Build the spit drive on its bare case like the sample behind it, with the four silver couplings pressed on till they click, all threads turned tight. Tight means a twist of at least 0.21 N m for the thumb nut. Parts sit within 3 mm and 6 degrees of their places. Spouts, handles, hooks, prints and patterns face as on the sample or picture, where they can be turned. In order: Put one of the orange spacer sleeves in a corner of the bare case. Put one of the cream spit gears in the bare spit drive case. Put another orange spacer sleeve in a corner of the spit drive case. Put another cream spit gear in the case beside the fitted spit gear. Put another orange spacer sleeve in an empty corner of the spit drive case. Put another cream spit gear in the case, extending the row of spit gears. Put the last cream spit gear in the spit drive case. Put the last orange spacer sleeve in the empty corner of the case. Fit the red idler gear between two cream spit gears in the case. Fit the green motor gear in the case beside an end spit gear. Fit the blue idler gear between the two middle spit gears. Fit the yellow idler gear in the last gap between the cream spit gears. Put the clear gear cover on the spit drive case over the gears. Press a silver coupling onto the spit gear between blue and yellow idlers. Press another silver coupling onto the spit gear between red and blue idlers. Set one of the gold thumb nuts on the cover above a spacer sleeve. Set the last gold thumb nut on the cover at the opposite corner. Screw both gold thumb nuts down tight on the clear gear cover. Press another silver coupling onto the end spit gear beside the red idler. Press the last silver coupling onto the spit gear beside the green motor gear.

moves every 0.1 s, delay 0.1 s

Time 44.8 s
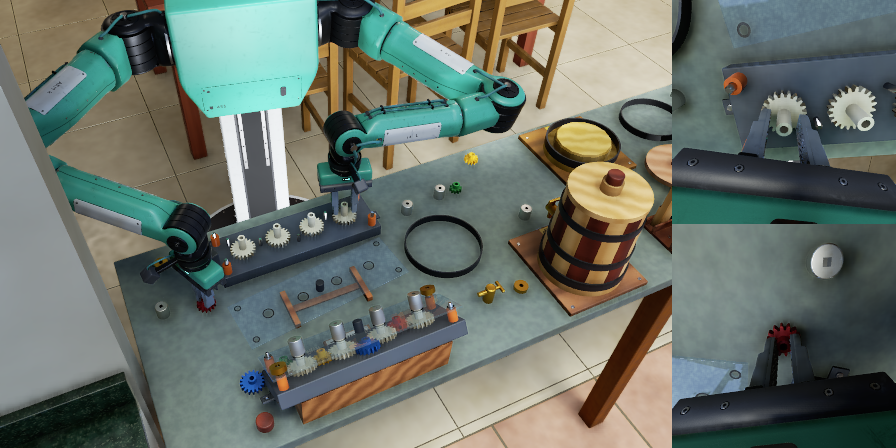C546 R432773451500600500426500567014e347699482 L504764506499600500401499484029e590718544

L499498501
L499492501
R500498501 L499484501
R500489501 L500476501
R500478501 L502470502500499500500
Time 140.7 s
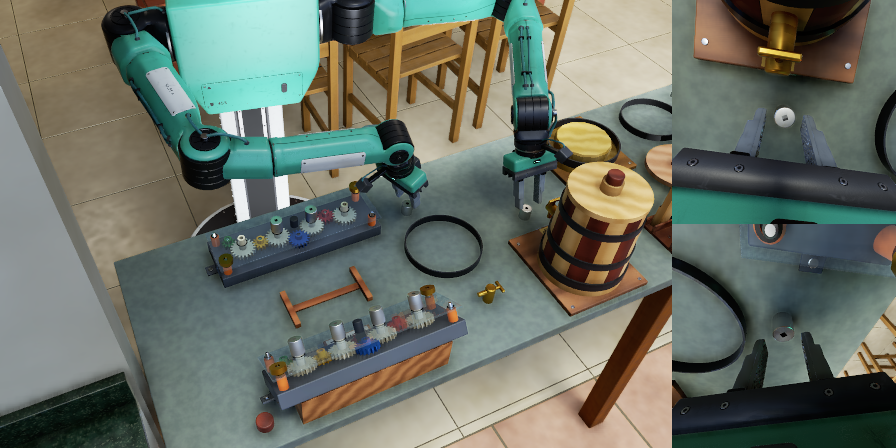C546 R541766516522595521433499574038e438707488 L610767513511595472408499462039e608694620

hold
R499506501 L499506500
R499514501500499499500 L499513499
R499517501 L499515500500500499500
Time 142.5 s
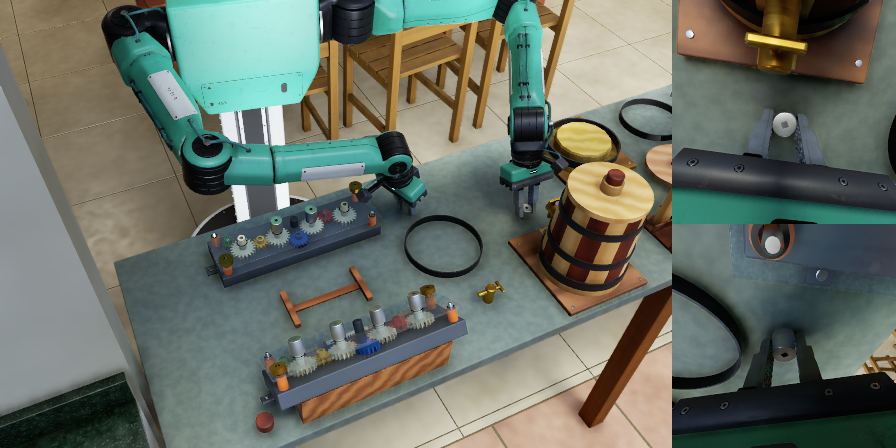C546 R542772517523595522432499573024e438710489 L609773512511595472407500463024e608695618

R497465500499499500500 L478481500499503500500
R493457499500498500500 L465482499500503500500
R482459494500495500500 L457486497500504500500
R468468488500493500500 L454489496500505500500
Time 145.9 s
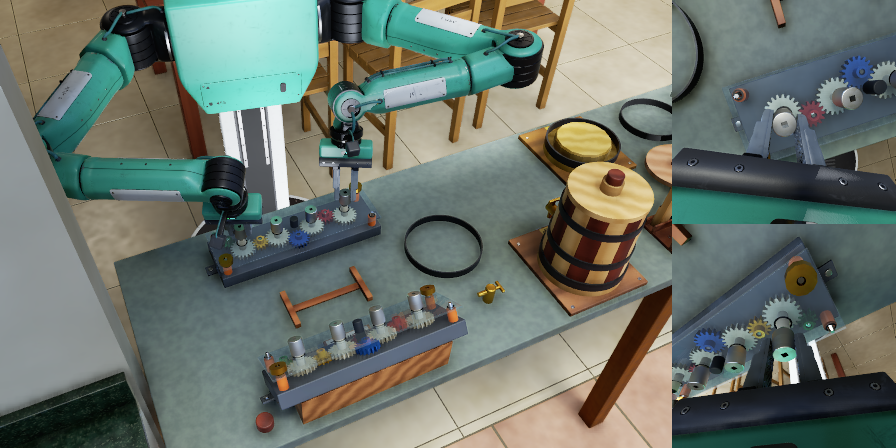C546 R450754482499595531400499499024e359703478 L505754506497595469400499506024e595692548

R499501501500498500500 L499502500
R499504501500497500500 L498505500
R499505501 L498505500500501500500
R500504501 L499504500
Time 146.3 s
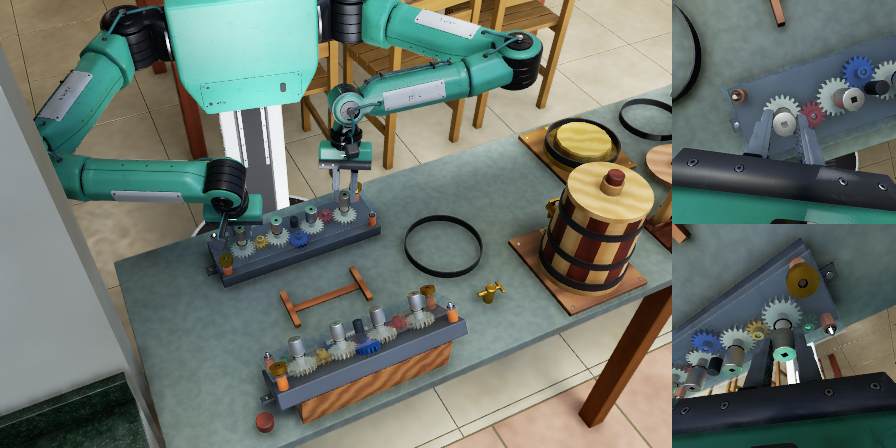C546 R450755482498595532400499497024e359704478 L504756506497595469400499507024e595693548

L500501501
R500500502 L501501502
R499500502 L499501502
R498500501 L498501501
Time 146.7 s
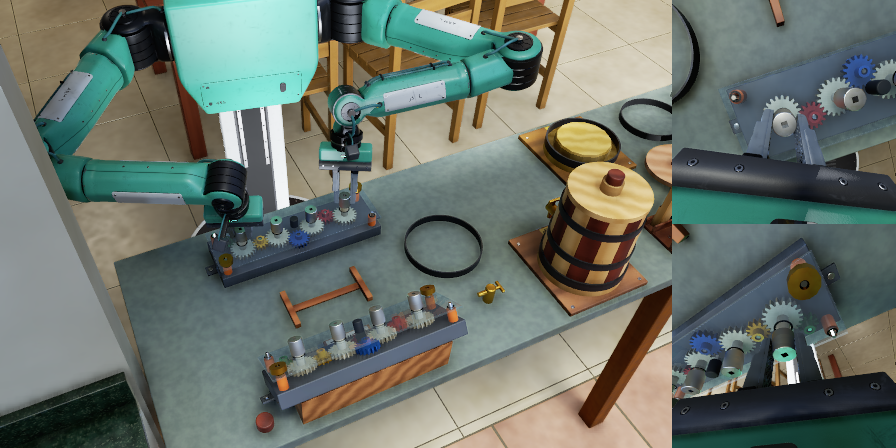C546 R450756482498595531400499497024e359705478 L504756506497595469400499507024e595693548

R499499499 L499500500
R500500499 L500500499
R500502500 L500502500
R499504501 L500504501
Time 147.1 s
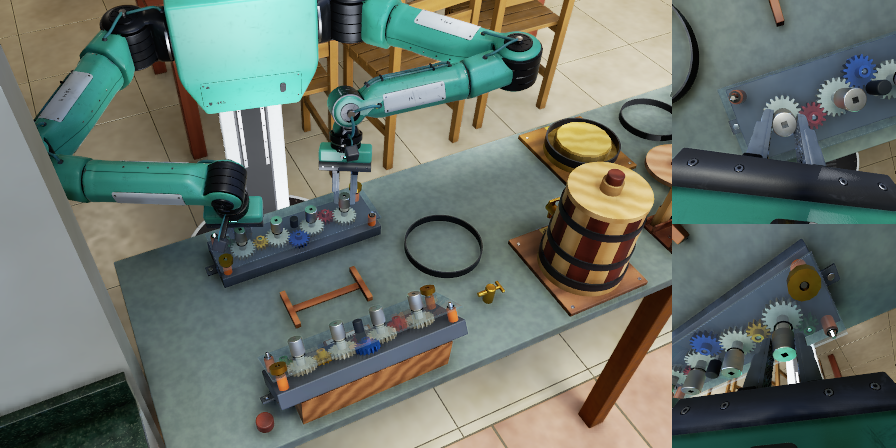C546 R450756482498595532400499497024e359705478 L504756506497595469400499507024e595693548

R499504502 L500504502
hold
hold
R499507501 L500507501
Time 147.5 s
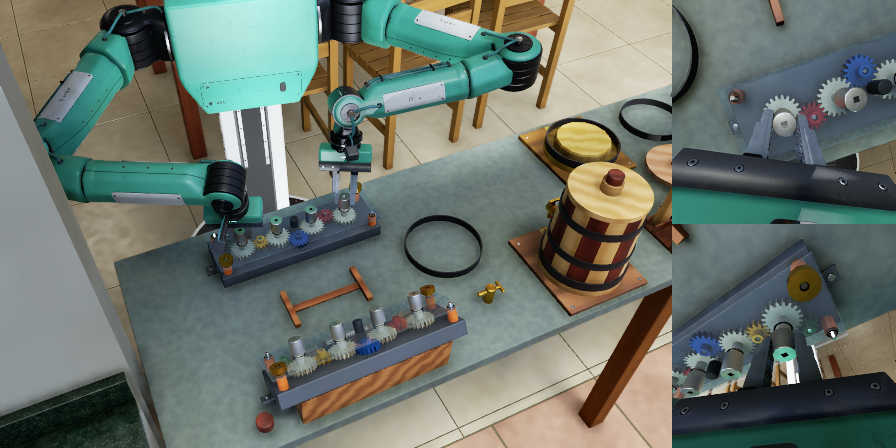C546 R450756482499595531400500497024e359705478 L504757506497595469400499507024e595694548

R499511501 L500511501
R500513501 L500513501
R500516501 L500516501
hold
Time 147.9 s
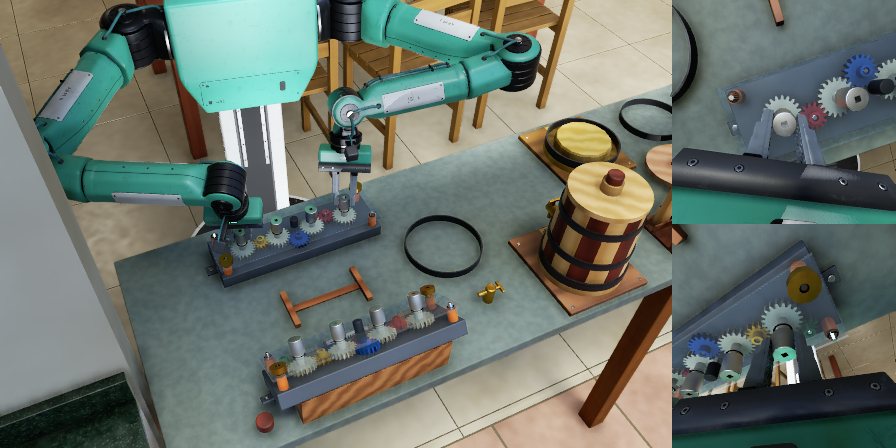C546 R449757482499595531400500497024e359705478 L504758506497594467400499507024e595695548

L500511501
R500507501 L500507501
R500502502 L500502501
R500498502 L500498501
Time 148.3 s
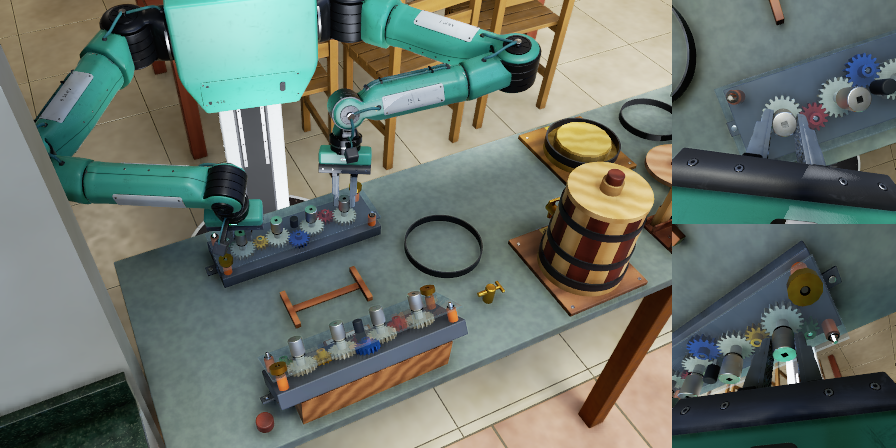C546 R449758482498595532400499497024e360706478 L504758506497595468400499507024e595695548

R500495502 L500495501
L500494501
R499496501
hold
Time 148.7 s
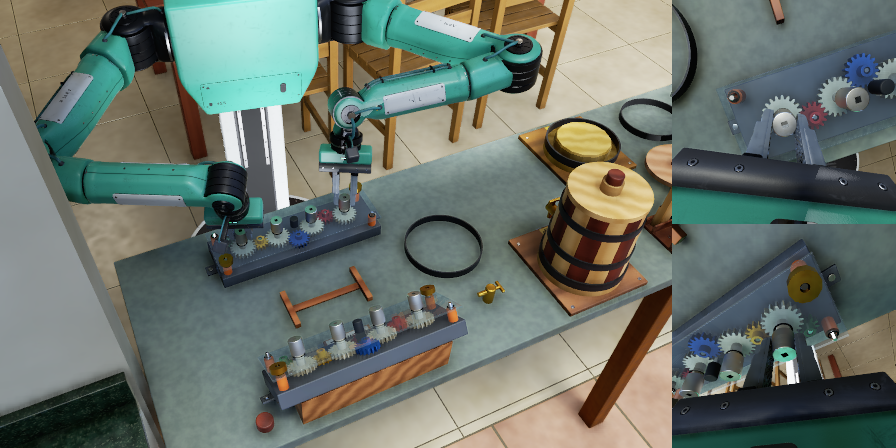C546 R449757482498595531400499497024e359705478 L504757506497595470400499507024e595694548

hold
R500505501e502499499
R500511501 Le499498498
R500512501
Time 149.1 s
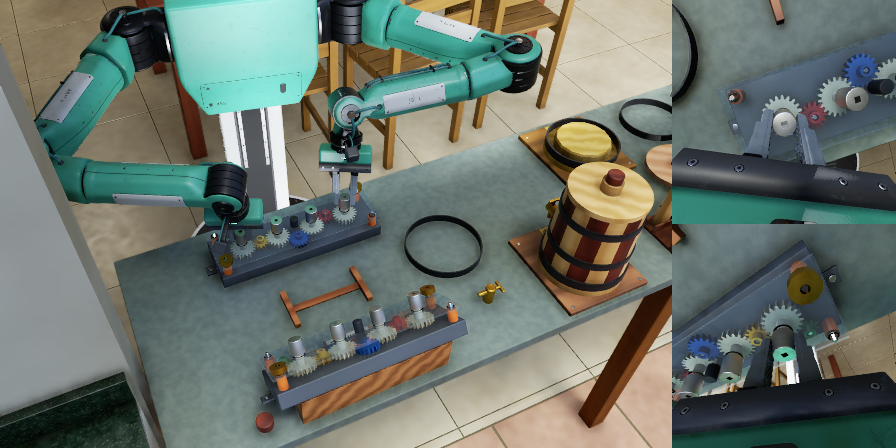C546 R450758482498595532400499497024e359705478 L504757506497595470400499507024e595694548

R499514501
R499515501
R499514501
R499508501
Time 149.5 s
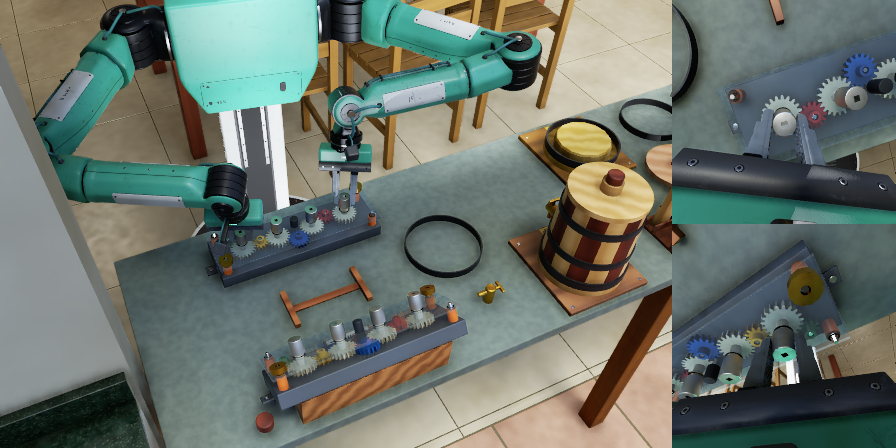C546 R450758482499595532400500497024e359705478 L504757506497595469400499507024e595694548

R499502501
R499498501
R499495501
R500494502
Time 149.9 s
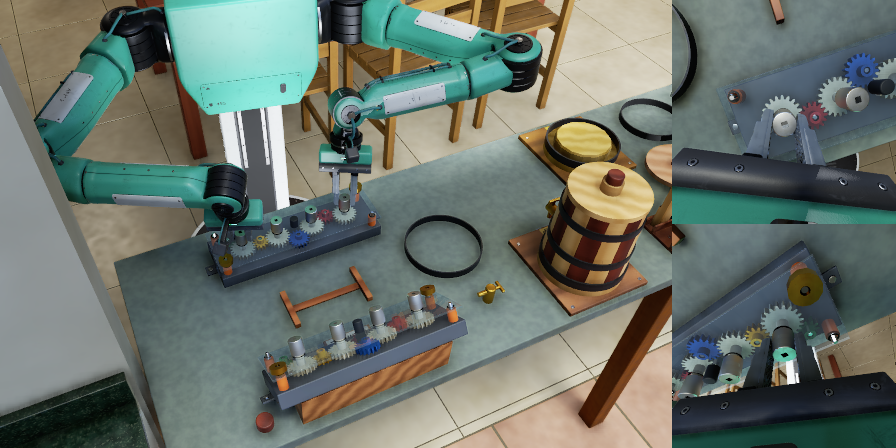C546 R449758482498595532400499497024e359705478 L504757506496595470400499507024e595694548

hold
hold
hold
R499502501 L499503501
R499505501 L499505501
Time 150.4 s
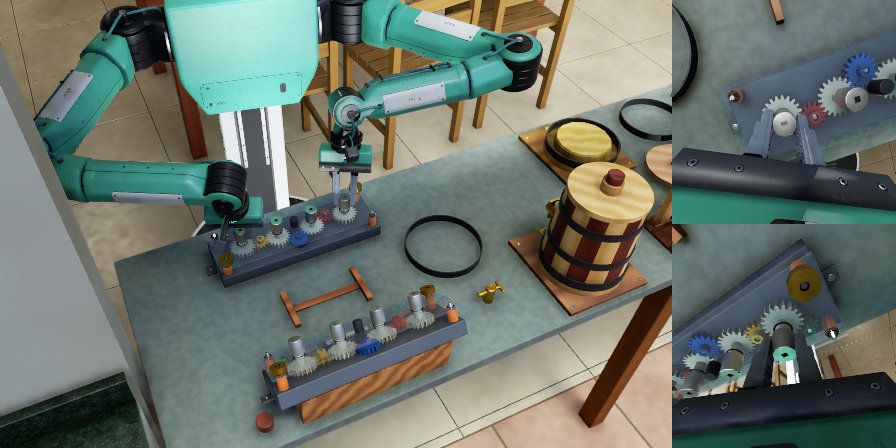C546 R450757482498595531400499497024e359704478 L504757506497595470400499507024e595694548

hold
L500500501
hold
hold
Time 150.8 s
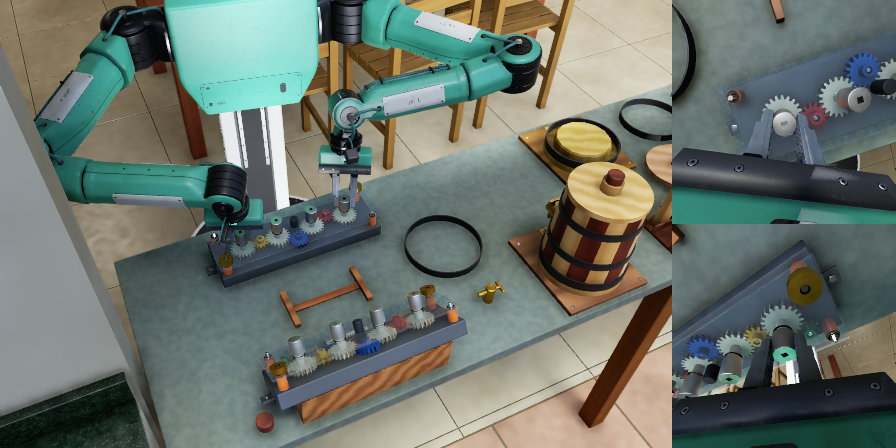C546 R449758482498595532400499497024e359705478 L504758506497595469400499507024e595694548

R500500500500500500512
hold
hold
hold
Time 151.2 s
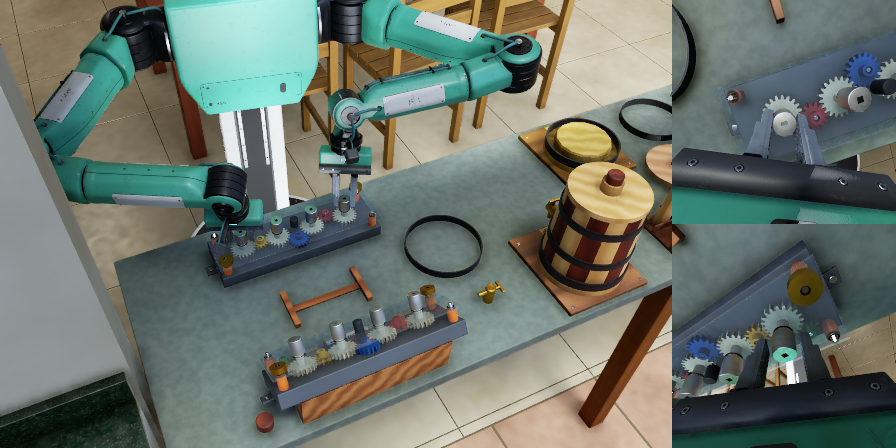C546 R449758482498595532400500497036e359705478 L504758506497595469400499507024e595694548

R500497501497500500500
R500493500492500499500
R499489500488500499500
R499488500485500499500
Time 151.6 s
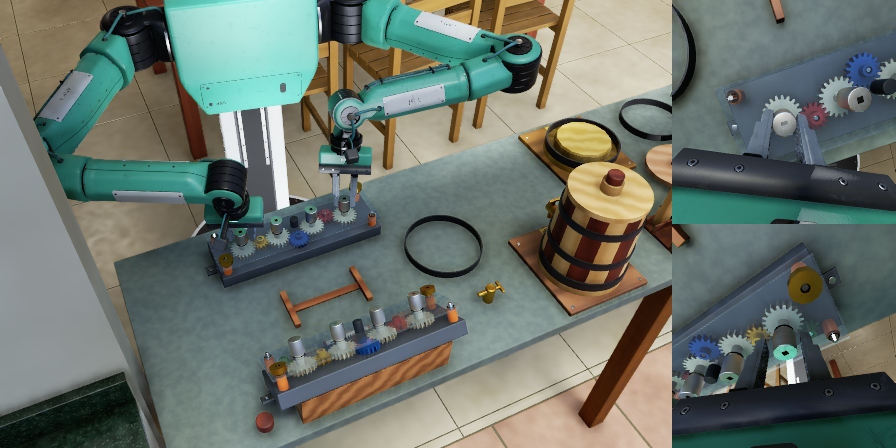C546 R450757482499597526400500497036e359703478 L504758506497595469400499507024e595694548

R500488501485500499500
R500490501486500500500
R500493501490500500500
hold
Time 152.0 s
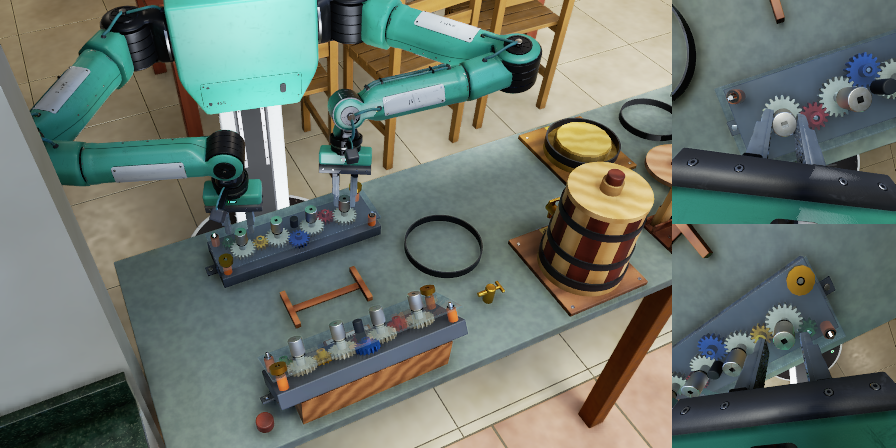C546 R450752481500600504400500497036e358698478 L504758506497595469400499507024e595694548

R499499501499500500500
hold
hold
R500500501500500500472
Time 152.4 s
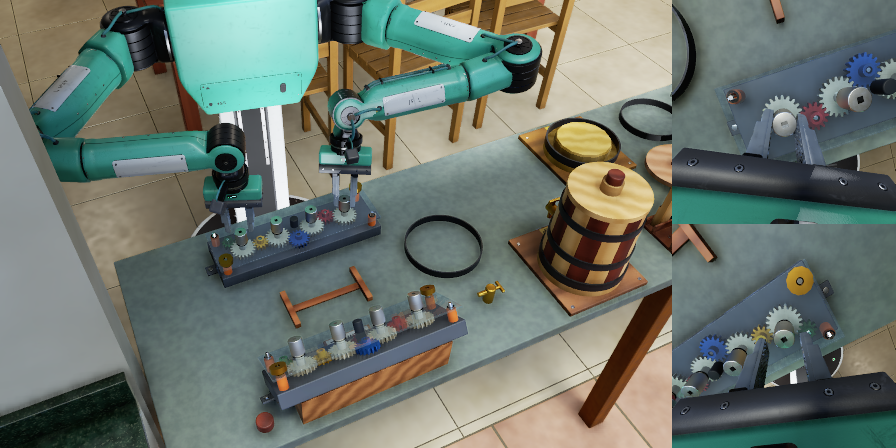C546 R450751482500600500400500497036e358697478 L504758506497595469400499507024e595694548

hold
hold
R499499501
R499501501
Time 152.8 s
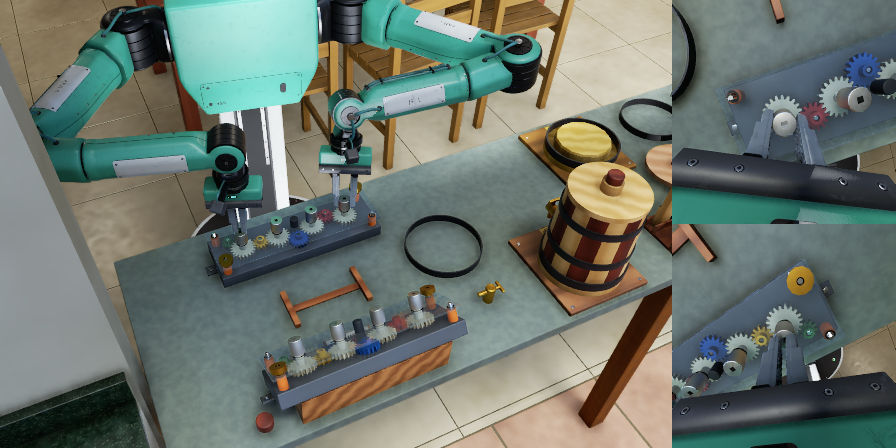C546 R450752482500600500400500497006e358697478 L504758506497595469400499507024e595694548

R499504501
R499507501
R500509501
R500508501
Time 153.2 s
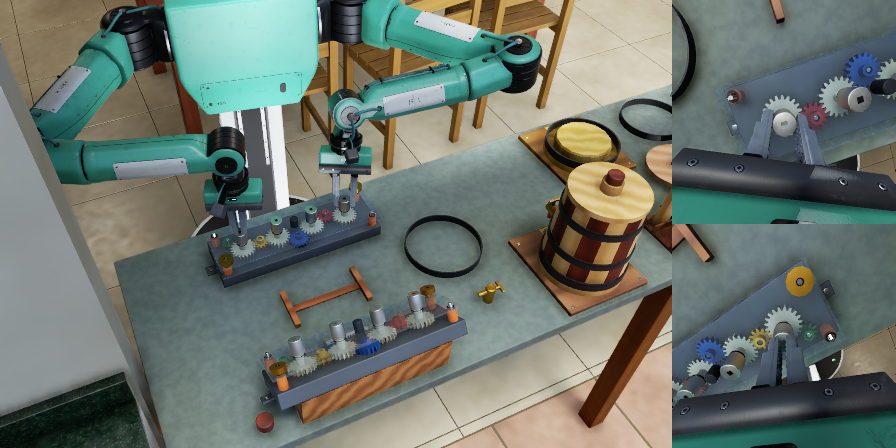C546 R449754482500600500400500497006e358698478 L504758506497595469400499507024e595694548

R500510501
R500512500
R500513500
hold
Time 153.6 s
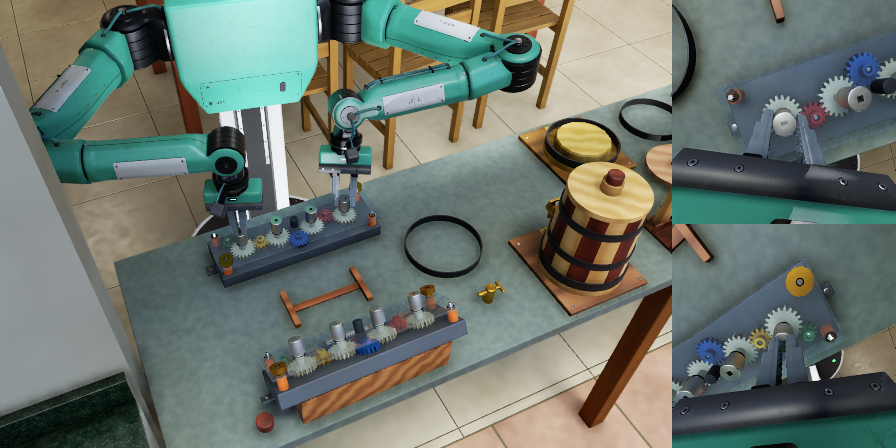C546 R449754482500600500400500497006e358698478 L504758506497595469400499507024e595695548

R500514501
R500510501
R500504501
R500499501
R500496501
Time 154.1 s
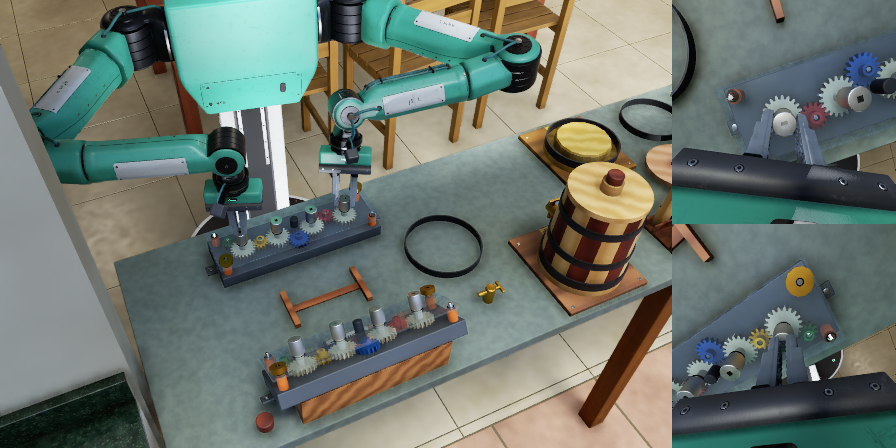C546 R449754482499600500400499497006e358698478 L504758506497595469400499507024e595695548

R500495501
hold
R499498501
hold
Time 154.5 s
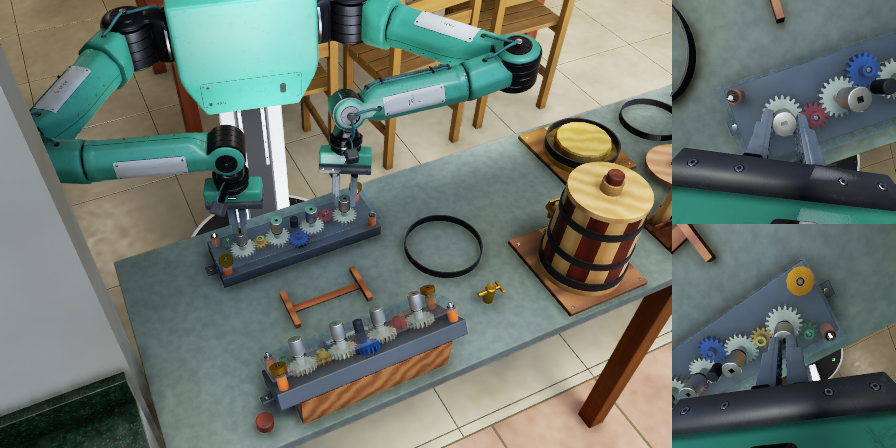C546 R449752482500600500400500497006e358698478 L504758506497595469400499507024e595694548

hold
R500495501500500500534 L500500501500500499516
R499491501 L499499501
R497487501 L499494501
R494484501500501500500 L500486501500499500500
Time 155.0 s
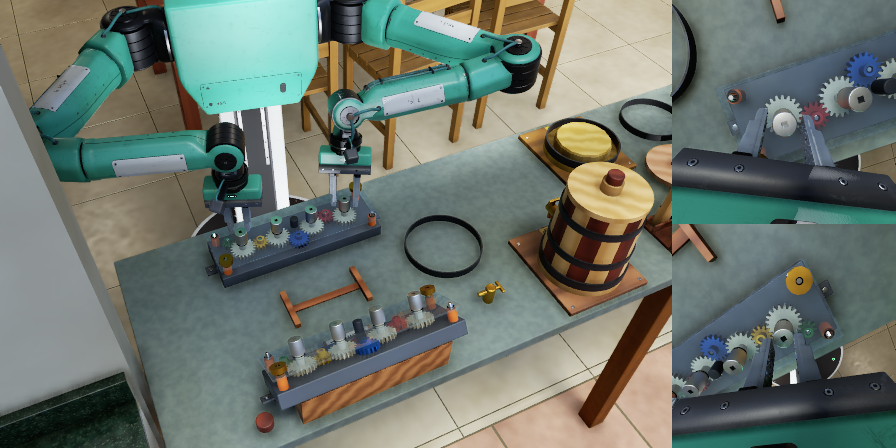C546 R449751482500600500400500497034e358697478 L504758506497595469400499507040e595694548

R489481501500502500500 L501477503502498501500
R485480501500502500500 L503471506505496501500
R483481501500502500500 L507469512509492500500
R483483501500502500500 L512470518511490501500e505482512
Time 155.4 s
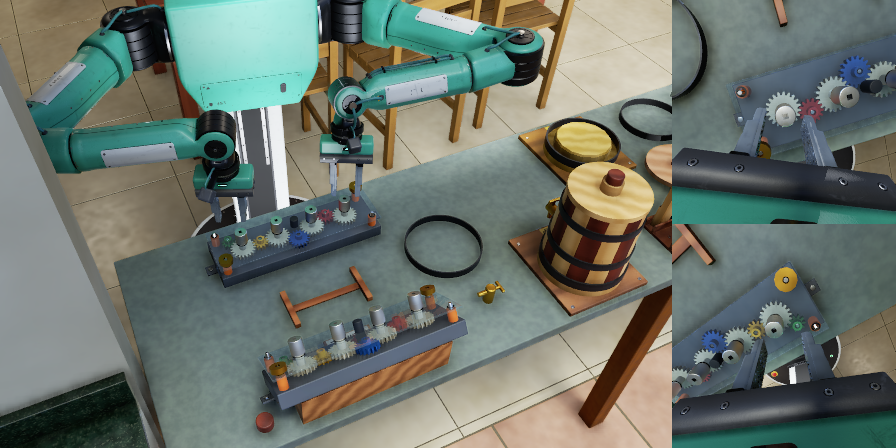C546 R444742482500600500400500499040e352692480 L506748508498597475400498502040e596688550

R485486500500502500500 L513474519512489501500e506485513
R488488501500502500500 L513478518513489501500e504488511
R491492501500502500500 L509484514512490501500
R493495501500502500500 L506490511510492501500
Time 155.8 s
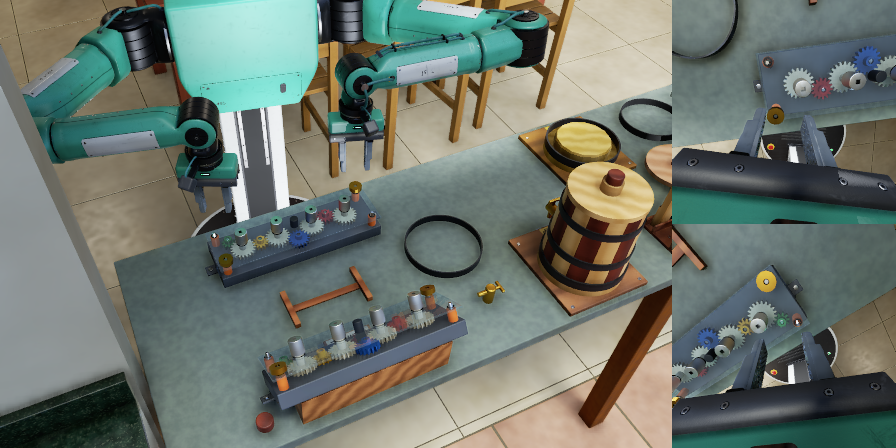C546 R439736482500600500400500502040e347690482 L511738514499600491401498487040e598683554

Re499496501 L503495506506495500500
R499498501
hold
hold
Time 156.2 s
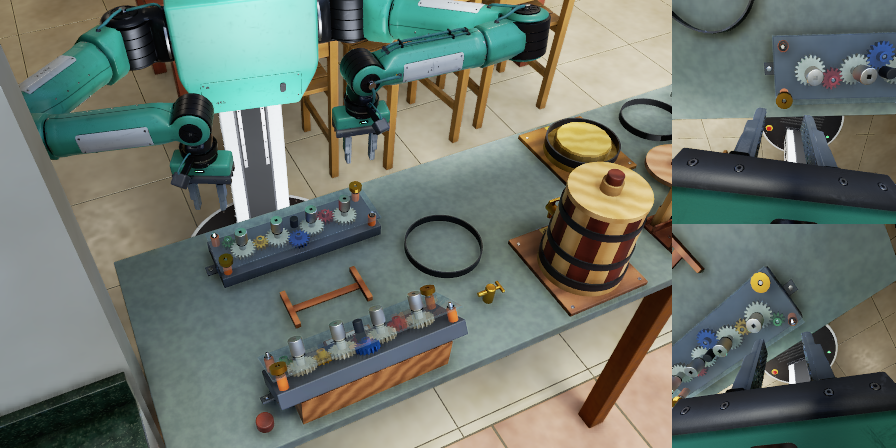C546 R437735482500600500400500504040e346689482 L513735517499600500402499479040e598681555

hold
L500499501
hold
hold
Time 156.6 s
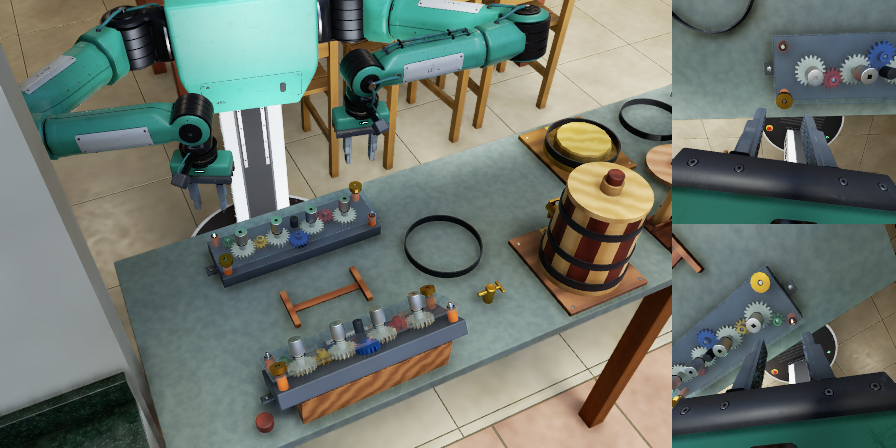C546 R437735482500600500400500504040e346689482 L513735517499600500402499479040e598681555

hold
hold
hold
hold
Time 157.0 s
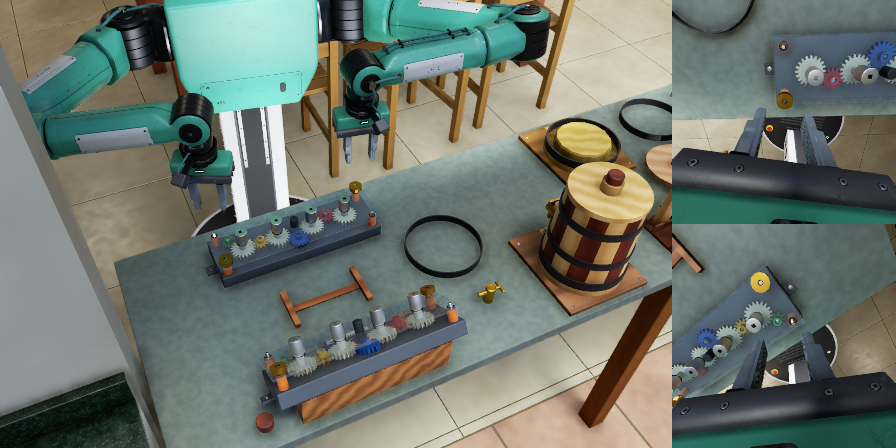C546 R437735482500600500400500504040e346689482 L513735517499600500402499479040e598681555

done
